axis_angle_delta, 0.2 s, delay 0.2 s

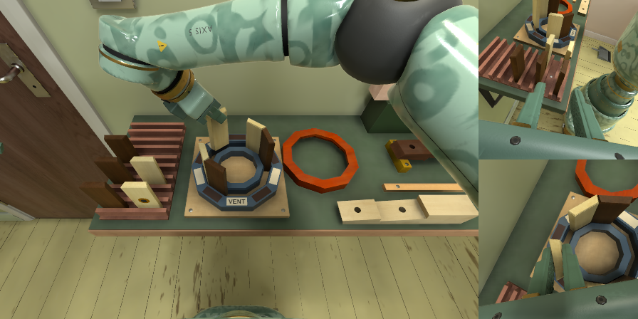R 505 46 148, 33 -44 -84, -81 -59 0, 12. L 354 392 198, 11 -83 -54, -99 -13 0, 34. Base. Head 0 54. Camera 152 0 472, 59 0 -81, 0 -100 0

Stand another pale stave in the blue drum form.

right position: 0.0 0.0 -2.0; rotation: 0.85 0.02 -0.52 0.5; gripper: 0.0
left position: 0.0 0.0 0.0
base: 0.0 0.0 0.0
head: 0.0 -0.1
